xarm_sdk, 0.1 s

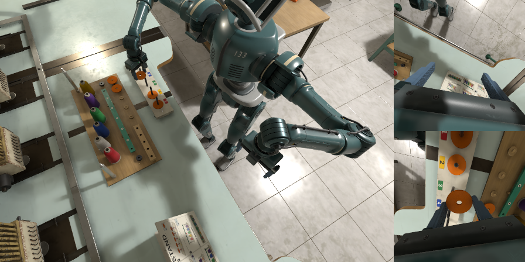R 326 -395 136, 1 -1 -100, 98 19 1, 57. L 362 359 386, 0 0 -100, 0 100 0, 110. Base. Camera 673 399 1068, -33 -32 -89, -74 68 3
right.set_servo_cartesian([325.7, -395.1, 136.1, 179.7, 0.5, 100.8])
right.set_gripper_position(442)
left.set_servo_cartesian([362.1, 358.8, 385.6, -179.9, 0.0, 180.0])
left.set_gripper_position(850)
base.move(0.0, 0.0, 0.0)

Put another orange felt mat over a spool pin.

right.set_servo_cartesian([306.0, -390.8, 129.1, 180.4, 0.4, 104.8])
right.set_gripper_position(428)
left.set_servo_cartesian([362.5, 358.7, 385.5, -179.9, 0.0, 180.0])
